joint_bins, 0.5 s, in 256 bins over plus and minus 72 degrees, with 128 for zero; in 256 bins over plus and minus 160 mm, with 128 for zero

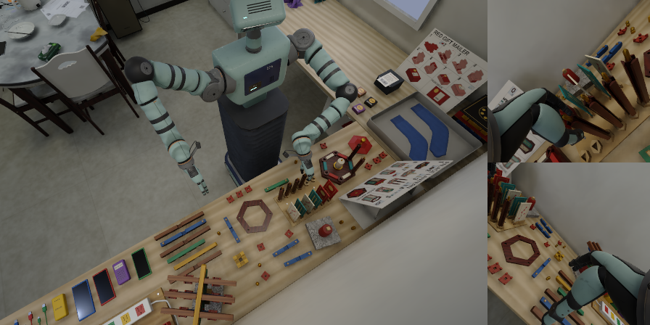R joints 7 137 -47 130 28 -3 95, 314 -460 1079, 0 0 -100, 100 0 0, 81, tips 13 -10 103, 18 89 104, 3 90 105. L joints 75 26 -86 93 63 -88 120, 487 -10 948, 0 0 -100, -100 1 0, 18, tips 12 -18 104, 13 -61 105, 6 -36 62. Torso joints 350. Base. Camera 765 -464 2052, -40 19 -90, 51 86 -4

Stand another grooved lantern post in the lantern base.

128 128 128 128 128 128 128 255 128 128 128 128 128 128 128 128 128 128 128 128 128 128 128 128 26 128 123 128 128 135 128 128 128 128 128 128 128 128
